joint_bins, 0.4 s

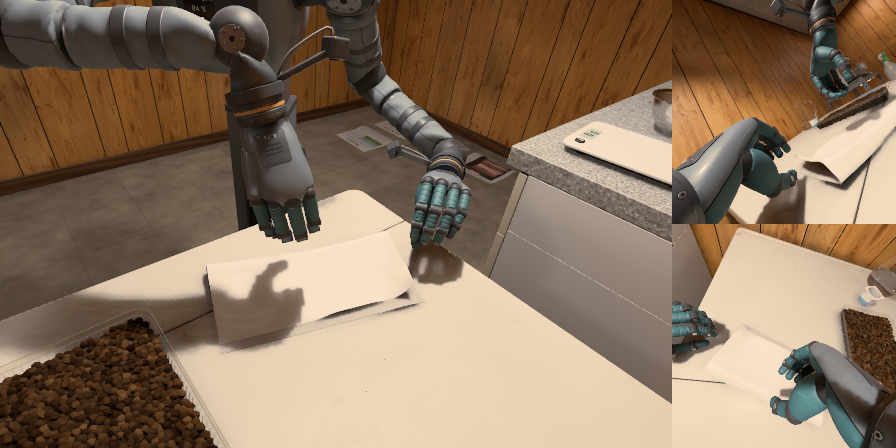R joints 78 -2 -88 95 -114 76 -102, 322 171 872, -40 8 -91, 84 42 -34, 34, tips 15 22 124, 21 72 125, 4 71 125, -13 72 122, -28 74 109. L joints -45 5 45 105 133 -55 -102, 263 338 810, 76 -21 -61, -62 5 -79, 27, tips 15 -26 124, 21 -68 126, 4 -67 125, -13 -68 122, -27 -70 109. Torso joints 685. Camera 771 253 1192, -80 -6 -60, -12 99 6

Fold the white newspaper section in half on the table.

128 128 128 128 128 128 128 162 133 112 129 127 136 128 128 136 129 129 136 129 129 134 127 128 128 128 128 128 128 128 72 128 128 128 128 128 128 128 128 128 128 128 128 128 128 128 128
